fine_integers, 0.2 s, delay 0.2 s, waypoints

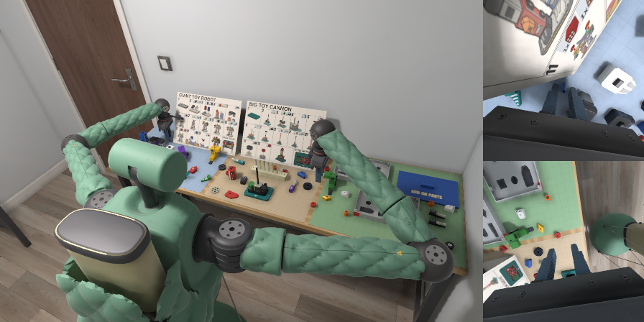R 514 -426 212, 0 0 -100, -100 9 0, 30. L 838 524 35, -1 7 -100, -98 -18 0, 21. Camera -435 -554 1058, 71 34 -62, 36 -93 -10
51383,-42562,21159,21234,-23148,-16,2984,83842,52449,3548,-23791,19749,789,2062

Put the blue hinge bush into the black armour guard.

51384,-42614,21200,21236,-23147,-17,2984,83830,52383,3746,-23684,19832,716,662
